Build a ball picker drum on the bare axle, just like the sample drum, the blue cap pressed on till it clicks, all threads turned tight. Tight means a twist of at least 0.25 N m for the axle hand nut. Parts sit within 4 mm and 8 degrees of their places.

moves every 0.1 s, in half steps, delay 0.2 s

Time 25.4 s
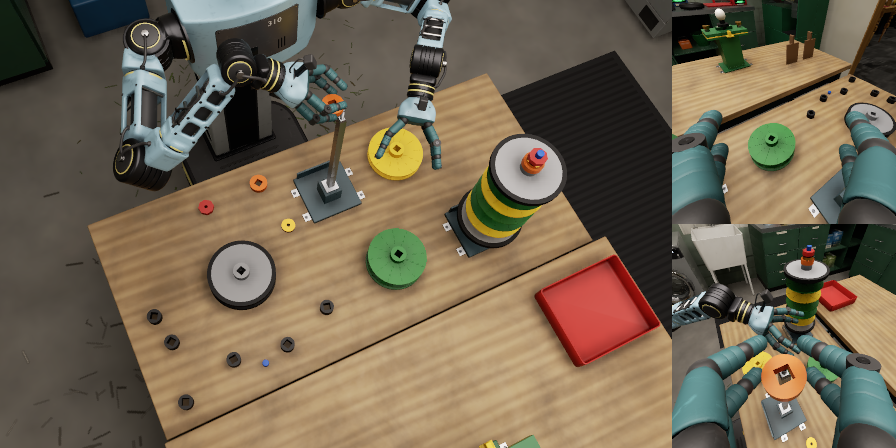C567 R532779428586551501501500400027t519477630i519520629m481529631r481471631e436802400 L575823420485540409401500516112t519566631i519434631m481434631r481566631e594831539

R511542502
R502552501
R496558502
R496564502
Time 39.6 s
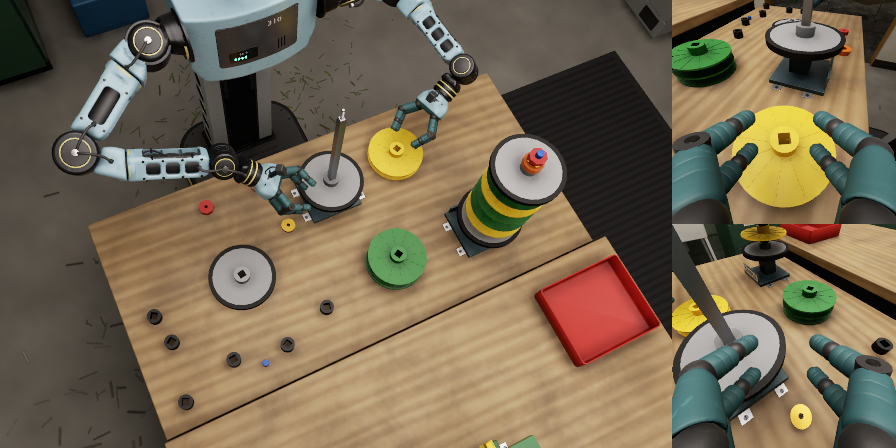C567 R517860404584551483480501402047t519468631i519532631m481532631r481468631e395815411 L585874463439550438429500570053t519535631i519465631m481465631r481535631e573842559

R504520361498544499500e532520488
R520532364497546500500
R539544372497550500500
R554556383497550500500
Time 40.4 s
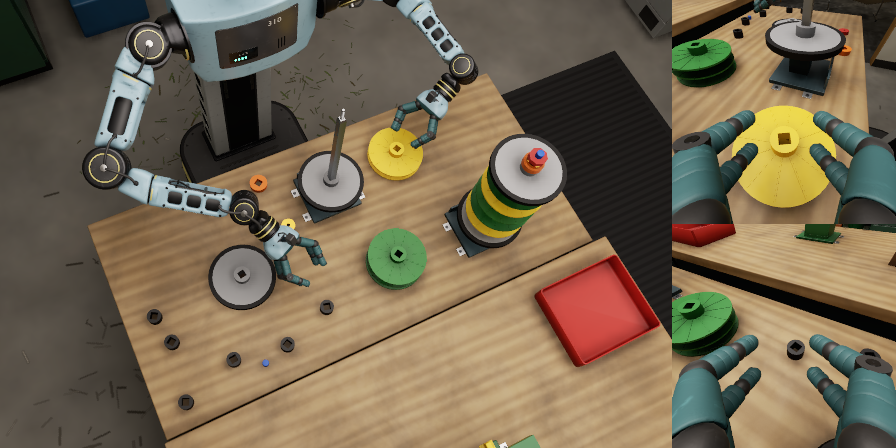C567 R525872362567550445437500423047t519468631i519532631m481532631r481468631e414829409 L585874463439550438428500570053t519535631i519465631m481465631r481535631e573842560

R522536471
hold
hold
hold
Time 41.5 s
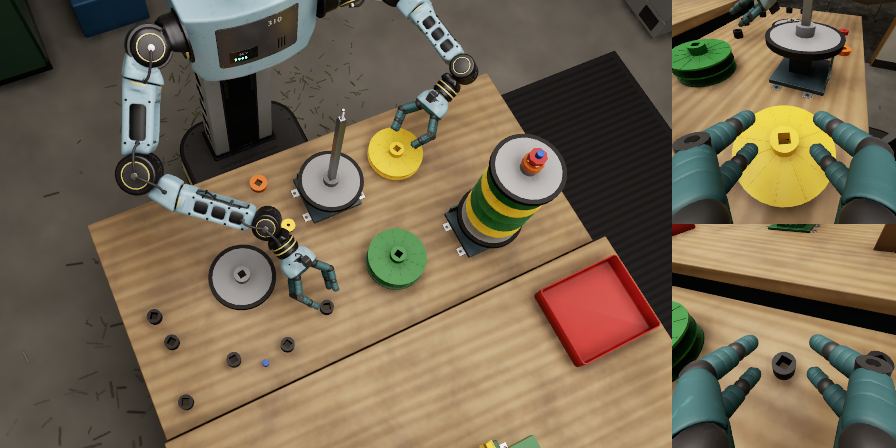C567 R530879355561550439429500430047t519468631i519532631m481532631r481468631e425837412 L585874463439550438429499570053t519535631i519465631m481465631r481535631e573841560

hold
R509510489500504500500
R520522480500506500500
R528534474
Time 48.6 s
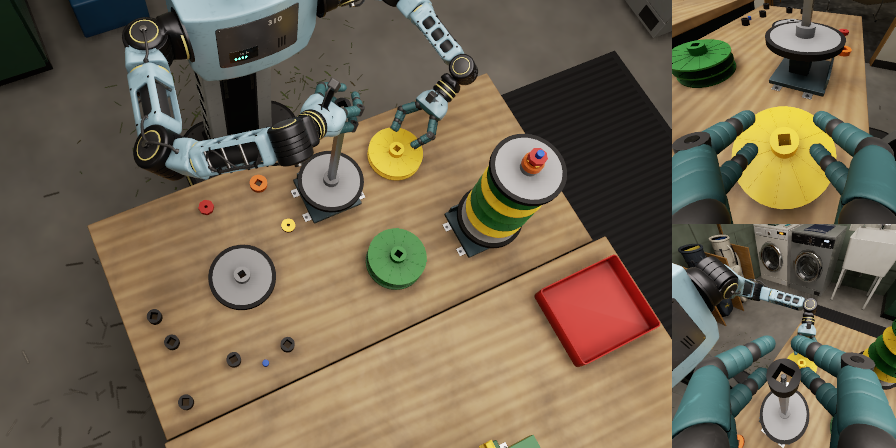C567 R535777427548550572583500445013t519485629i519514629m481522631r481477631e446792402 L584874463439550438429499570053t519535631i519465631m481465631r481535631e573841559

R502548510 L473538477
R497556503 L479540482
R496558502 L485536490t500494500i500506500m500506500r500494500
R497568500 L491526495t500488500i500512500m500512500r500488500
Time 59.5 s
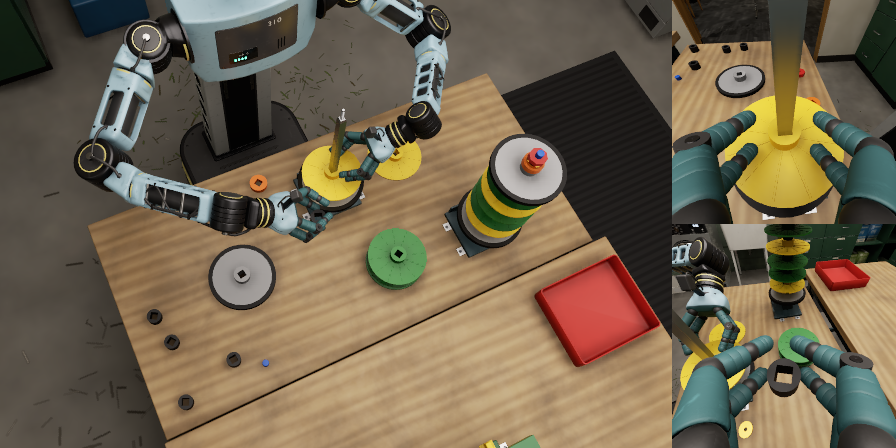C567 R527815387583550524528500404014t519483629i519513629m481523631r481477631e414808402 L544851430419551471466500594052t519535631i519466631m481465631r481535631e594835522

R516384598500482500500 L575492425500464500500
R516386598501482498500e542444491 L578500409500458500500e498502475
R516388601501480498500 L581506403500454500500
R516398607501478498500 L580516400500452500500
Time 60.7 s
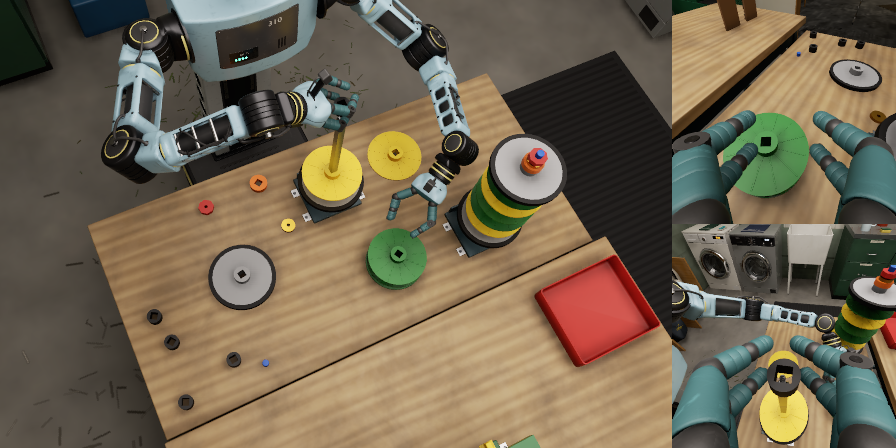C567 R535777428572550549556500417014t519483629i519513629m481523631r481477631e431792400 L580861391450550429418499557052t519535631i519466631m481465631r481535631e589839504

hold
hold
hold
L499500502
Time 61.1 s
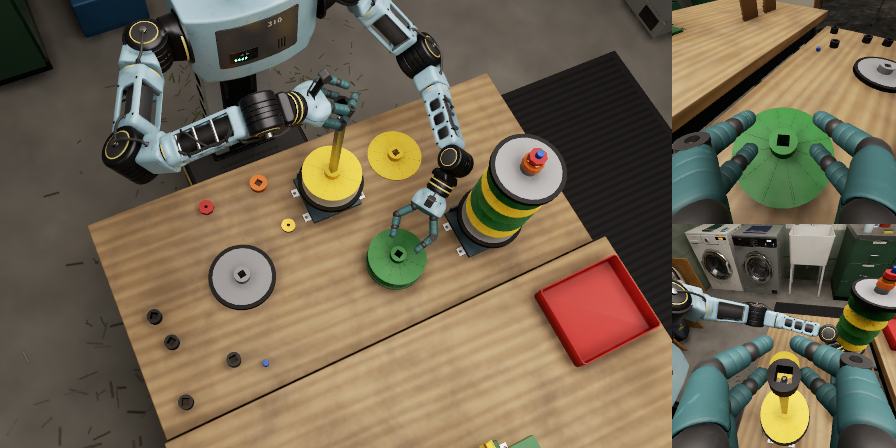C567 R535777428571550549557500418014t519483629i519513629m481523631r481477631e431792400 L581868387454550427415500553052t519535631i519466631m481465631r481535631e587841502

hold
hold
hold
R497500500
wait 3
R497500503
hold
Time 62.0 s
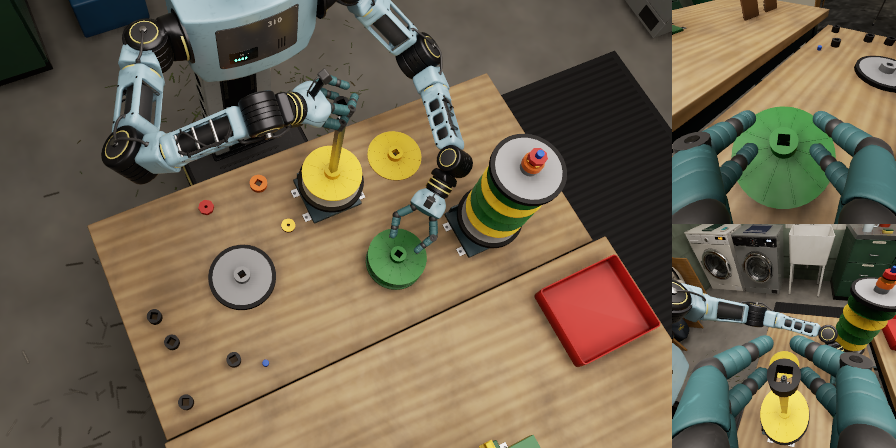C567 R534777428572550549556500417014t519483629i519513629m481523631r481477631e431792400 L581868387454550426415500553052t519535631i519466631m481465631r481535631e587841502

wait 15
R503512505 L491510489
R509526508499500502500 L484522478
R511542509 L479534469
R505552507 L479538469
R502556504 L484538478
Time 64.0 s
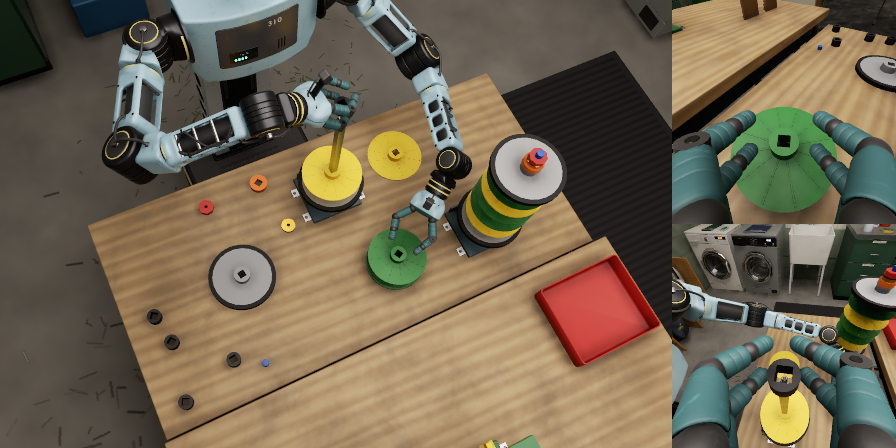C567 R535780428571550549556500417014t519483629i519513629m481523631r481477631e432793400 L580870385454550426415500553052t519535631i519466631m481465631r481535631e585841499

R497558503 L489534488t500494500i500506500m500506500r500494500
R497566503e482530500 L493526496t500488500i500512500m500512500r500488500
R497580503 L496516499t500488500i500512500m500512500r500488500
R497604500 L499506502i500508500
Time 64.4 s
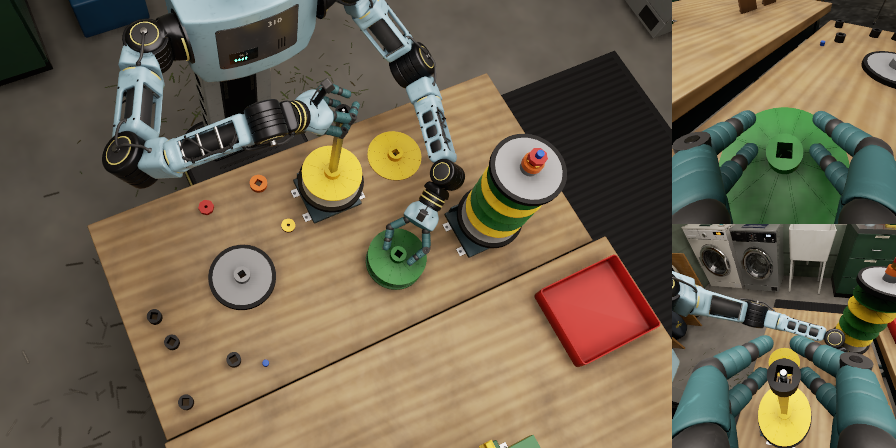C567 R536789429571550549556500417014t519483629i519513629m481523631r481477631e430798400 L578876382454550426415500553047t519532631i519468631m481468631r481532631e582843496

R497624500 L499496502t500498499i500504499m500505499r500495499
R497640500 L499478502t500497499i500507498m500510497r500490497
R499644502e475564510 L497454503t500498499
R497646503 L489418509500502500500
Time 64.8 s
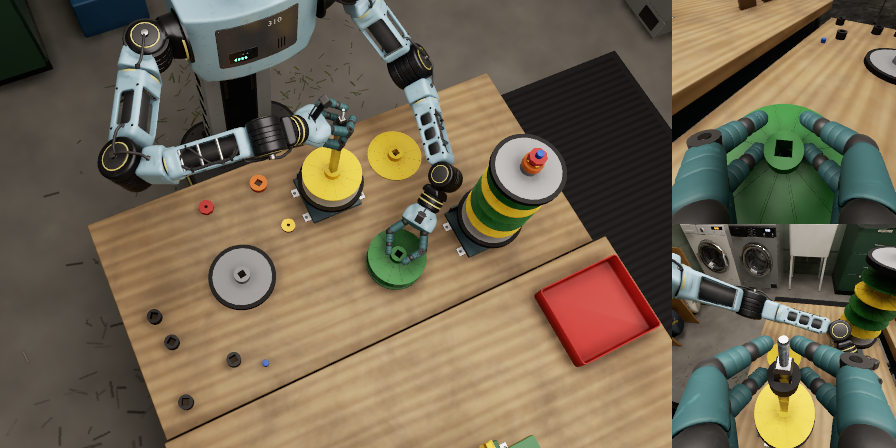C567 R536805429571550549556500417014t519483629i519513629m481523631r481477631e425807400 L577877382454550426415500553028t519522630i519478631m481474632r481526632e582843496

R496646505 L480392520500506500500i500502499e536470520
R496644502 L468374531500510500500e540464524
R497636503 L459368539500512500500
R499614502 L453364542500514500500
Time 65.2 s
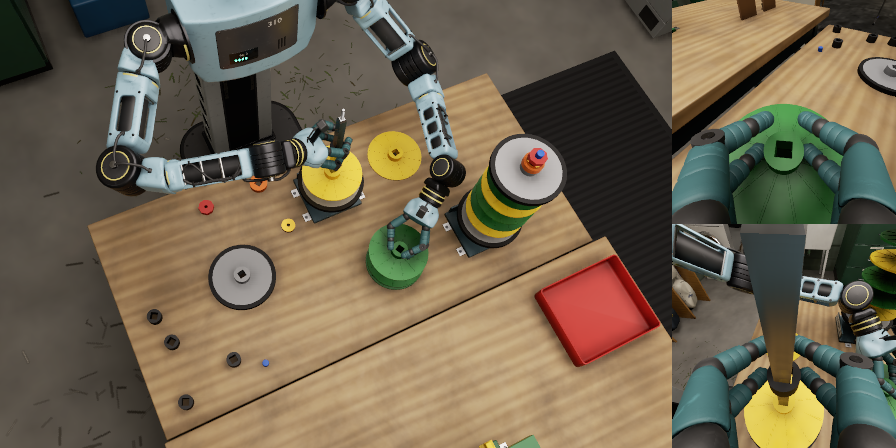C567 R536829429571550549557500418014t519483629i519513629m481523631r481477631e421818403 L576865383453550427416500554021t519520630i519483629m481474631r481526631e587839499

R497588503 L451364545500516500500
R497556503t500497501i500505501m500496499r500505499 L452362546500516500500
R497530500t500490501i500512502m500503500r500497500 L454362545500518500500
R497510500t500487501i500517502m500508500r500492500 L456360542500518500500
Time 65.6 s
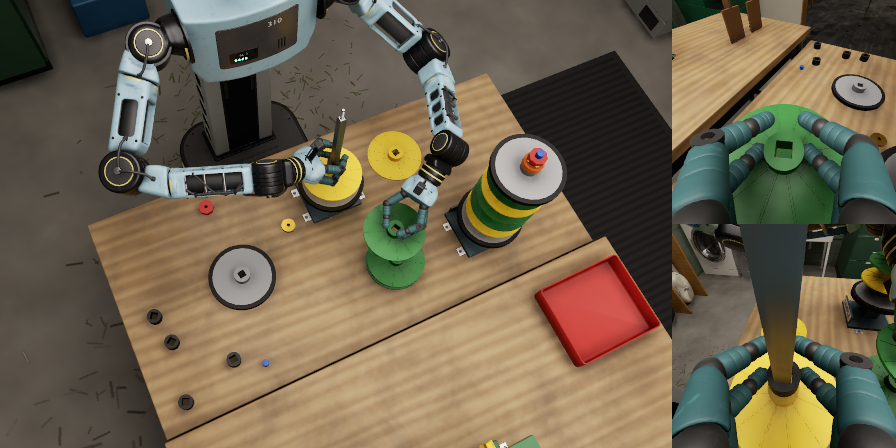C567 R536847429571550549557500418014t519483629i519513629m481523631r481477631e420825405 L569844389449550431420500560020t519520630i519484629m481474631r481526631e593833502

R496498499t500489501i500515502m500509500r500491500 L459358539502520501500
R479488487i500509501m500507500 L460356537500520503500
R458478472m500503500r500497500 L464354535499520502500
R430472453500502500500e438478505 L467354532499520502500e507438456
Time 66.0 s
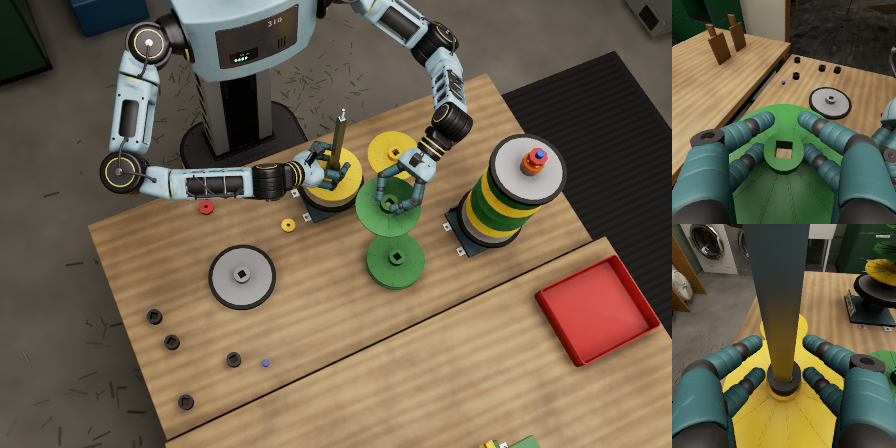C567 R536849429571551549557500418043t519470631i519529631m481530631r481470631e420825405 L562822396442551436426500567020t519520630i519484629m481474631r481526631e595826500

R412472437e423474510 L467354529500520500500e503430450
R401486422500504500500 L470354529500522500500
R397504411500508500500 L468356531500522500500
R395520404500510500500 L465370538500520500500
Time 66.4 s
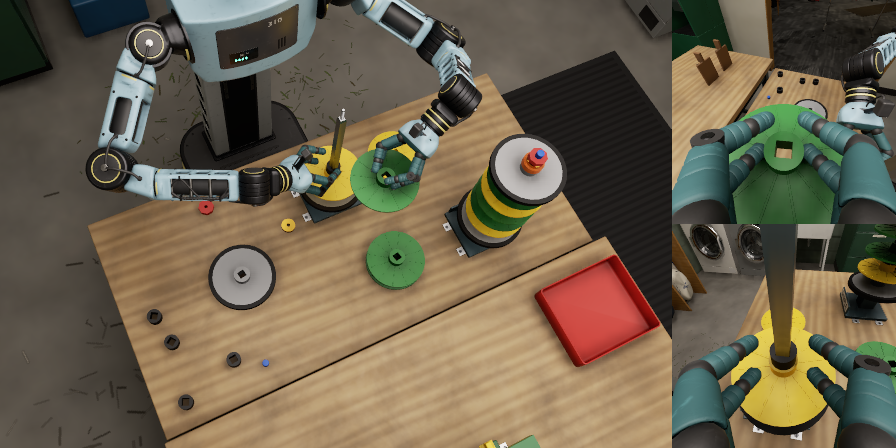C567 R525846421572551548556500417046t519469631i519531631m481531631r481468631e408822407 L557799401436550442433500574020t519520630i519484629m481474631r481526631e596816493

R393526403500512500500 L458390549500518500500
R393530403500512500500 L448422563500516500500
R395530402500512500500 L440450575499514502500
R396530403500512500500 L430480590499514502500
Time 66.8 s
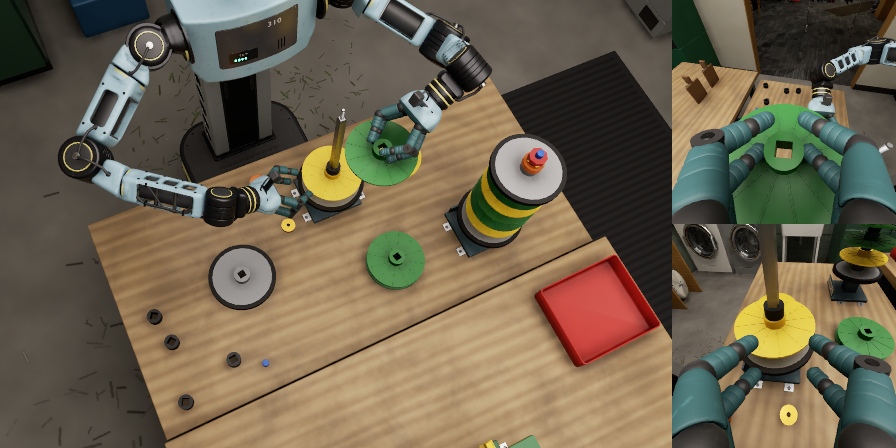C567 R509848406574550544551500414046t519469631i519531631m481531631r481468631e396820412 L552779407430551450442500581020t519520630i519484629m481474631r481526631e595806487

R396530403500512500500e465484520 L426502595499512502500
R395532404500514500500 L433514587
R392532405500514500500 L447518571500506500500
R391534406500516500500 L467512545
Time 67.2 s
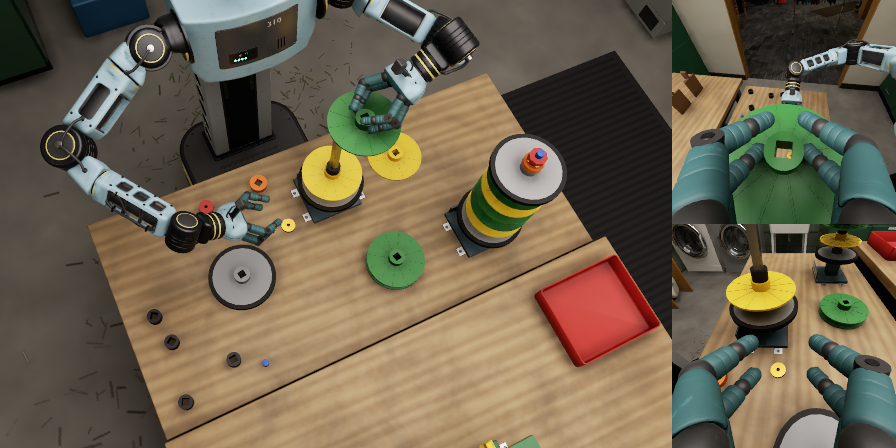C567 R492853390577550539545500411046t519469631i519531631m481531631r481468631e389818416 L541775421426550454447500585020t519520630i519484629m481474631r481526631e597808491

R390534408499518502500 L482508524
R390534410499522502500
R387534413499524502500 L499502504502502501500
R385536419500528500500 L500500503
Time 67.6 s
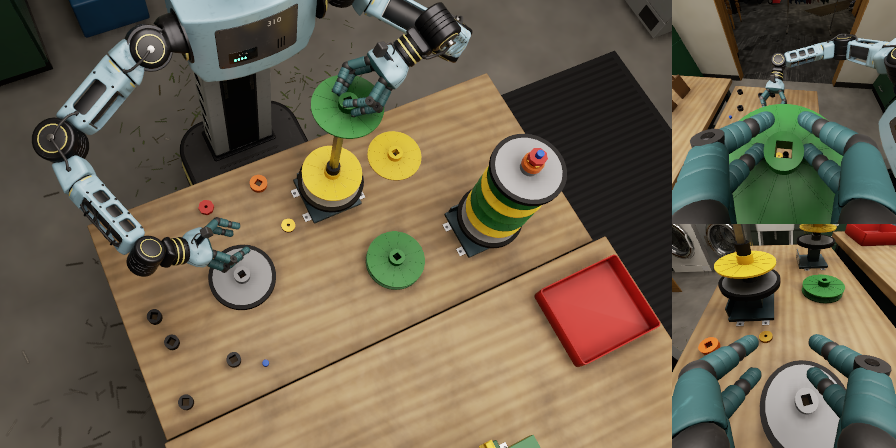C567 R475858375581550532537500407046t519469631i519531631m481531631r481468631e386817419 L535777428426550455449501586020t519520630i519484629m481474631r481526631e598810494

R382536422500530500500
R380538428500534500500e491498508
R377538431499536502500e491498508
R376540436499540502500e492500506
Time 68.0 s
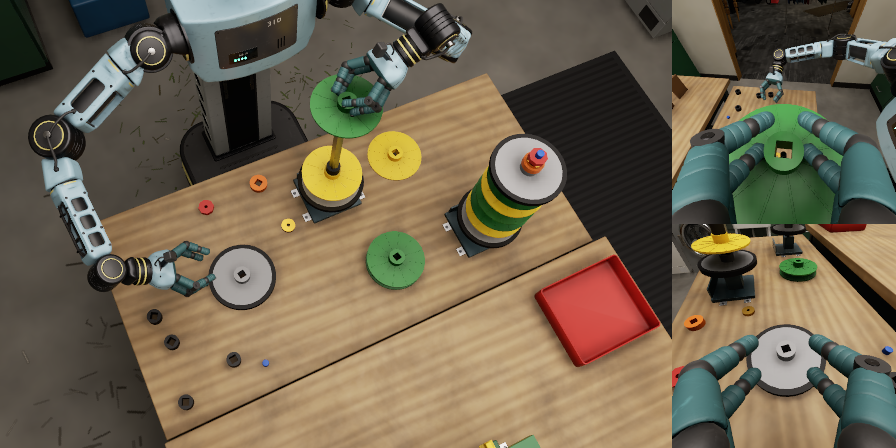C567 R456864361585550520523500403046t519469631i519531631m481531631r481468631e384817420 L535777428425550456449500586020t519520630i519484629m481474631r481526631e598810494

R376540438499540502500
R385542443499540502500
R398544449499536502500e513534500
R428546461500528500500e523538498
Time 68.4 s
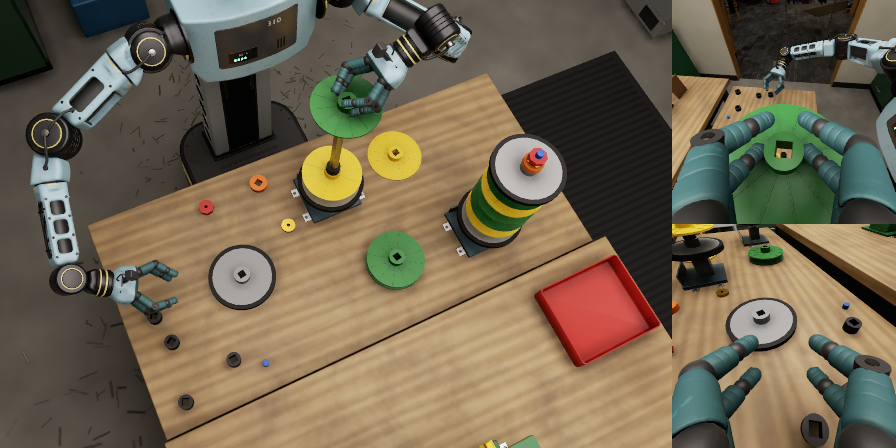C567 R436871350587550502502500400046t519469631i519531631m481531631r481468631e383818422 L535777428425550456449500586020t519520630i519484629m481474631r481526631e598810494

R456542475500520500500e525540495
R479530487
hold
R499506502
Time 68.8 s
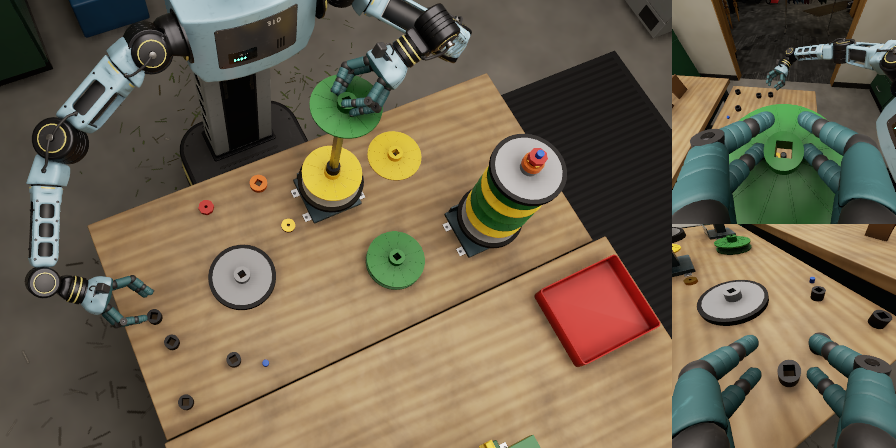C567 R425877344586549489487500401046t519469631i519531631m481531631r481468631e386823421 L535777428425550456449500586020t519520630i519484629m481474631r481526631e598810494

hold
hold
hold
hold
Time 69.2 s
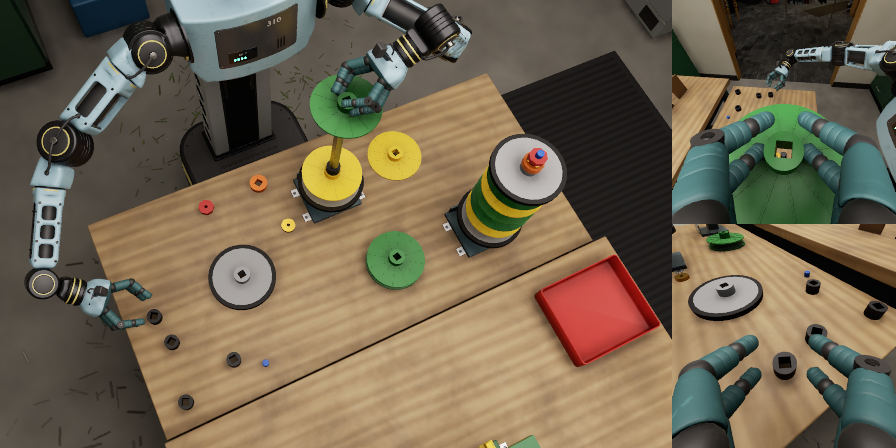C567 R424879343586550488486500401046t519469631i519531631m481531631r481468631e387824421 L535777428425550456449500586020t519520630i519484629m481474631r481526631e598810494

hold
R503496503 L502498504
hold
R503496503
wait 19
R503500503 L500502503
R516510500 L496512502500500497500
R531520498500502500500 L491526498
R538532496 L491538498
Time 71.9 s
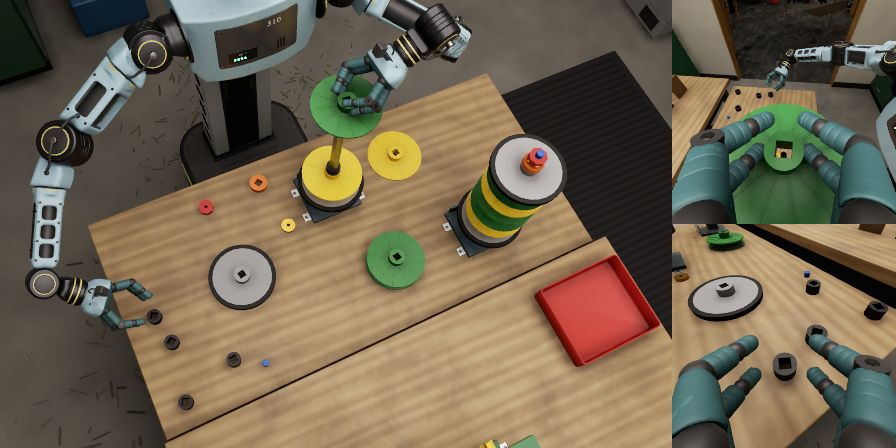C567 R425879343586550488486500401046t519469631i519531631m481531631r481468631e387824421 L535777428425550456449500586020t519520630i519484629m481474631r481526631e598810494

R538538496 L496548499
R528538498499502502500 L500552503
R518536500t500506500i500494500m500494500r500506500 L502554504
R509526502t500512500i500488500m500488500r500512500 L500560506
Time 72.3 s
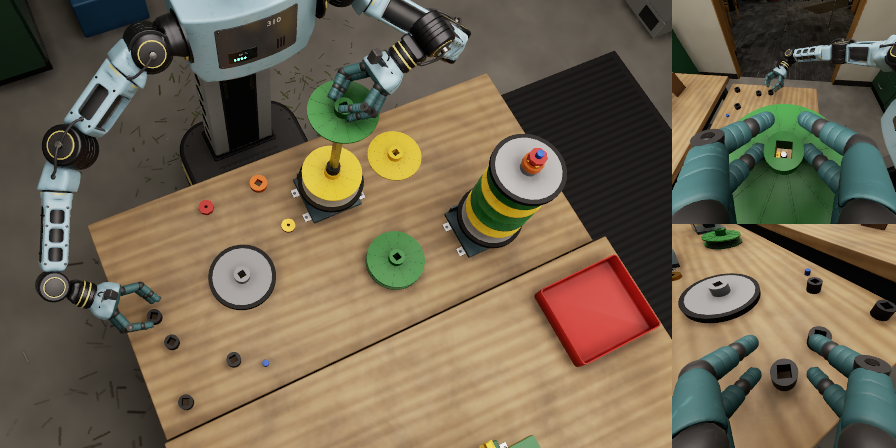C567 R430884342586550487485500401046t519469631i519531631m481531631r481468631e391828419 L534784427426551456449500586020t519520630i519484629m481474631r481526631e598814496

R504516501t500512500i500488500m500488500r500512500 L499570504
R502504501i500492500 L500590503
R502494501t500502499i500496499m500496499r500505499 L500610503
R502476504t500503498i500494497m500491497r500509497 L503626503
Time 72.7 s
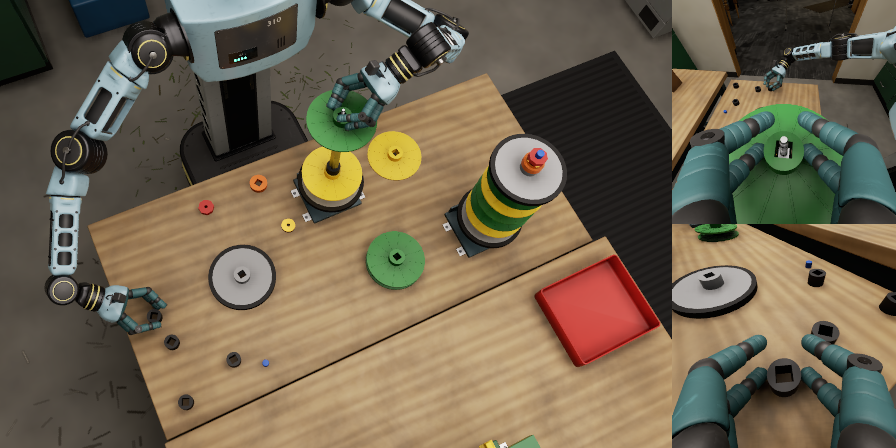C567 R432889342586550486485500401025t519480631i519521631m481523631r481476631e393829419 L534794427426551456449500586020t519520630i519484629m481474631r481526631e598820502

R508454507500498500500i500494497 L500634503e494548571
R524426518500492500500r500509497 L502638504
R545408533500482500500i500498499 L500638506
R569400549500474500500 L500636506
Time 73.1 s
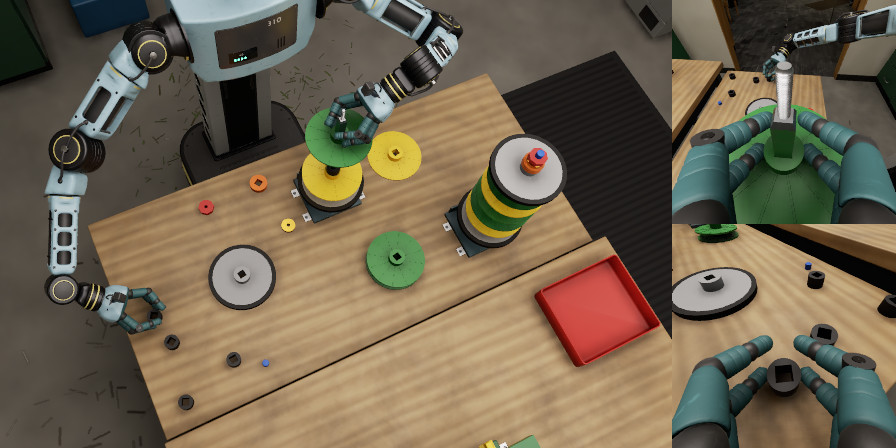C567 R432885342585550487485500401015t519483629i519515629m481523631r481477631e389827421 L534814427426550456449500586020t519520630i519484629m481474631r481526631e597829513

R585400560501468498500 L502628504
R594404568501464498500 L502608504
R597406571501462498500e491468495 L502582504r500491498
R597408571500462500500 L500550503t500503500i500495501m500505498r500495498
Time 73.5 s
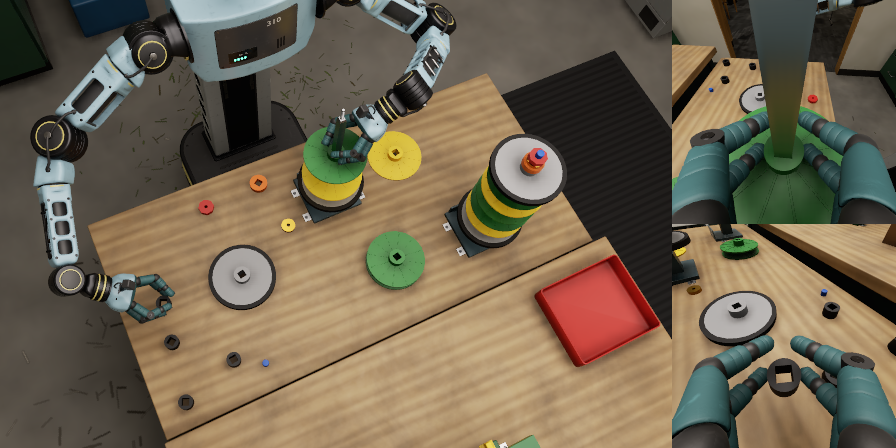C567 R443870349586551498498500400014t519483629i519514628m481523631r481477631e383820423 L534835427426550456449500586020t519520630i519484629m481474631r481526631e595835521

R597408571500464500500 L500526503t500510501i500488502m500497500r500503500
R597408571500466500500 L500508503t500513501i500483502m500492500r500508500
R597404571500468497500 L505498504t500511501m500491500r500509500
R598404574500472497500 L521488515
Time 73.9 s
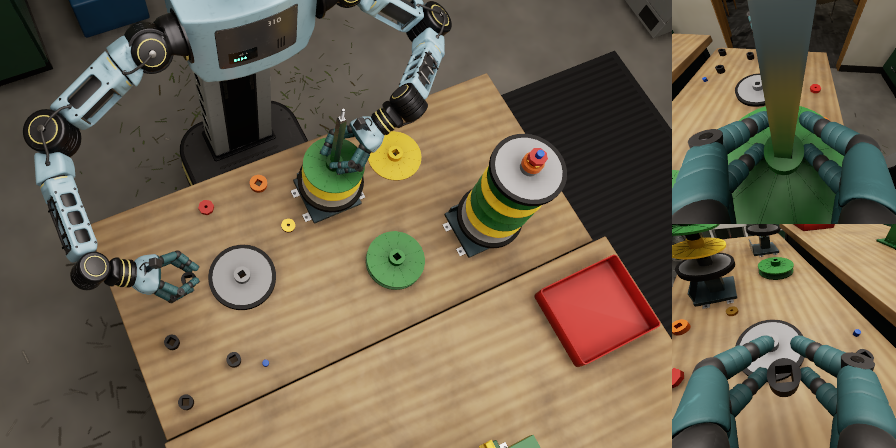C567 R459855360585551516518500402014t519483629i519514628m481523631r481477631e383816421 L534844427426551456449500586033t519526630i519477630m481473631r481527631e594836523

R595404574501474498500 L543478527500498500500m500497500r500503500
R594404575501480498500 L565470538500496500500i500498500
R589402577500482500500 L580468539500494500500
R588402578500488500500 L580474521500484500500
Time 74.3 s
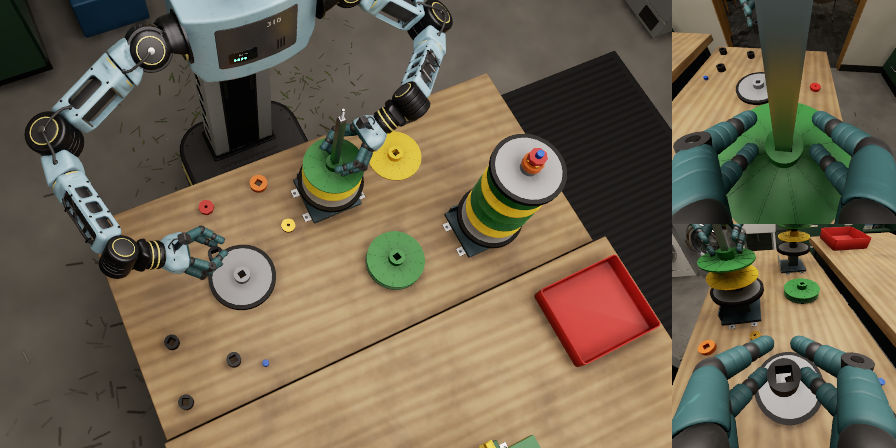C567 R474841372581551528533500406014t519483629i519514628m481523631r481477631e386815418 L538842429426551456449500586051t519534631i519467631m481466631r481535631e595833527

R587402577500490497500e531490474 L576482497500474500500
R585402579e531486474 L575490475500462500500
R582402579501498498500 L576494460500454500500
R581402580501502498500 L578498456500450500500
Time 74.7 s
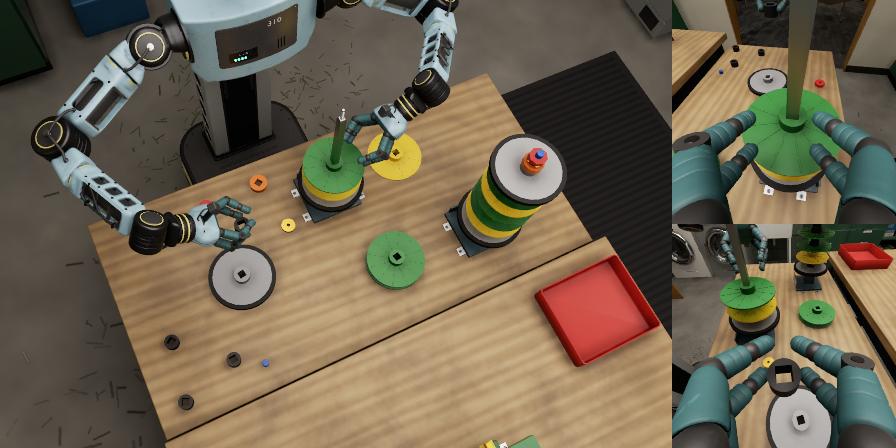C567 R489825384579551534539500408014t519483629i519514628m481523631r481477631e390813414 L550838432431551449441500581052t519534631i519466631m481465631r481535631e597827534

R580400582500506500500 L577496453498448499500
R579400583500508497500 L577498453498448499500
R577400582500508497500 L574502450497448500500
R577400582500508497500 L571506448497448500500
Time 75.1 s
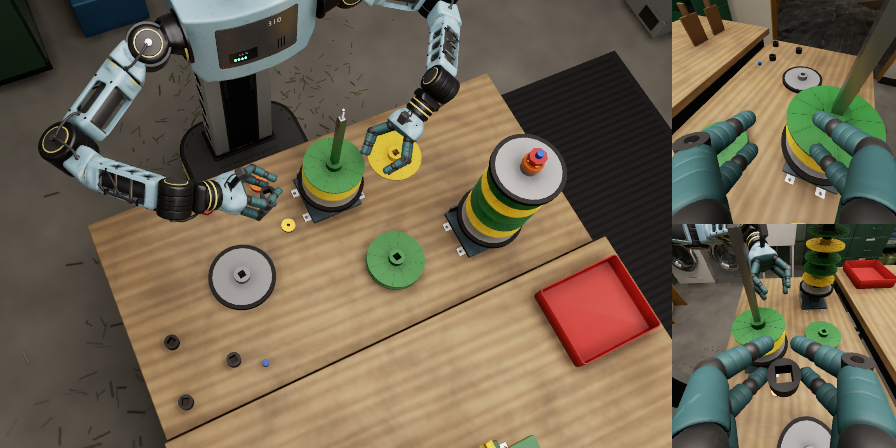C567 R502810396579551533538500408014t519483629i519514628m481523631r481477631e396810409 L563838424446551433422500562052t519534631i519466631m481465631r481535631e598824536

R577400582501508498500 L564512444497446500500
R579400583501508498500e583446465 L555522442500446500500
R580404585501508498500e587440469 L546534437500446500500
R582414586500504497500e593434477 L532548430498448499500
